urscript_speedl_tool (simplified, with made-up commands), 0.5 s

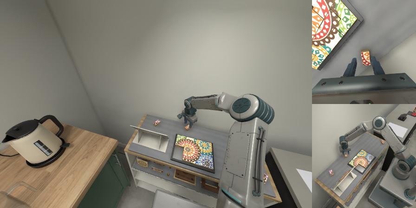R 248 669 588, 10 99 7, -53 0 85, 41. Base. Camera 1555, 0 62 78, 100 0 0

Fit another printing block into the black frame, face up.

speedl(in_tool([-0.011, 0.007, 0.015, 0.00, -0.01, -0.08]), a=5)
rq_move(160)
set_base([0.000, 0.000, 0.000])
